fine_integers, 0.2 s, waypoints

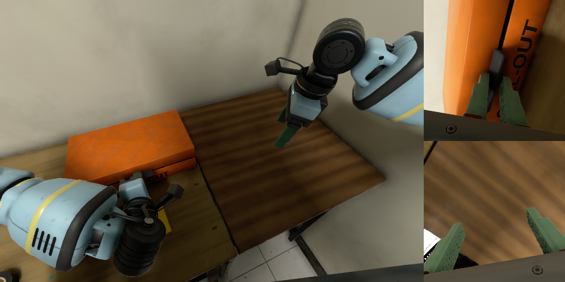R 507 -214 969, 7 16 -98, 92 -39 0, 80. L 463 158 862, 86 26 -44, -42 -13 -90, 15. Base. Head -6 49. Camera 192 -8 1306, 66 -7 -75, -10 -100 0
50726,-21399,96910,-25346,-16787,-2245,8041,46346,15842,86205,-17090,12623,-7852,1460,0,0,0,-995,8495

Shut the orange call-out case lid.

50794,-21382,96866,-25344,-16784,-2234,8041,46353,15843,85623,-17160,12716,-7771,1357,-2,-7,-3,-1000,8494
